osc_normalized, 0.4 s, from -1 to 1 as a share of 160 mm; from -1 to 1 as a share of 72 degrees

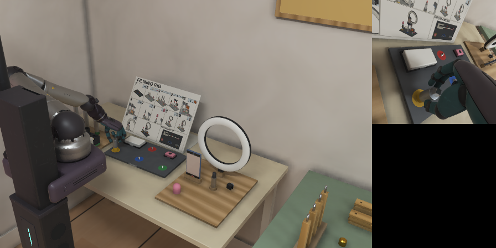R 459 194 814, -1 1 -100, 69 -72 -2, 27, tips 15 26 125, 24 68 126, 7 68 125, -10 41 66, -22 39 59. Base. Camera -679 -1016 1781, 72 50 -47, 58 -81 2

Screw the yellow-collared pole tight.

[0.000, -0.003, -0.003, -0.001, 0.000, 0.480, 0.62, 0.001, 0.011, 0.001, -0.001, -0.039, 0.000, 0.000, -0.045, 0.000, 0.000, 0.000, 0.000, 0.000, 0.000, 0.000, 0.000, 0.000, 0.000]
